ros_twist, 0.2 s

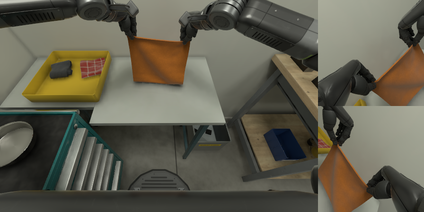R 584 -99 236, 25 10 -96, 90 33 27, 0, tips 14 42 125, 21 51 126, 4 50 125, -13 47 122, -28 49 109. L 593 101 255, 26 -9 -96, -91 32 -27, 0, tips 15 -37 125, 20 -50 126, 5 -47 125, -12 -47 122, -28 -49 109. Base. Head 0 55. Camera 72 0 533, 56 0 -83, 0 -100 0

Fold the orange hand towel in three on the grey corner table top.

right_twist: {linear: {x: 0.173, y: 0.000, z: -0.004}, angular: {x: 0.00, y: 0.00, z: 0.00}}
right_gripper: {position: 0.000}
right_thumb: {thumb_x: 0.000, thumb_y: 0.000, thumb_z: 0.000}
right_index: {index_x: 0.000, index_y: 0.000, index_z: 0.000}
right_middle: {middle_x: 0.000, middle_y: 0.000, middle_z: 0.000}
right_ring: {ring_x: 0.000, ring_y: 0.000, ring_z: 0.000}
right_little: {little_x: 0.000, little_y: 0.000, little_z: 0.000}
left_twist: {linear: {x: 0.186, y: 0.001, z: -0.003}, angular: {x: 0.00, y: 0.00, z: 0.00}}
left_gripper: {position: 0.000}
left_thumb: {thumb_x: 0.000, thumb_y: 0.000, thumb_z: 0.000}
left_index: {index_x: 0.000, index_y: 0.000, index_z: 0.000}
left_middle: {middle_x: 0.000, middle_y: 0.000, middle_z: 0.000}
left_ring: {ring_x: 0.000, ring_y: 0.000, ring_z: 0.000}
left_little: {little_x: 0.000, little_y: 0.000, little_z: 0.000}
cmd_vel: {linear: {x: 0.000, y: 0.000}, angular: {z: 0.00}}
head: {pan: 0.00, tilt: 0.00}
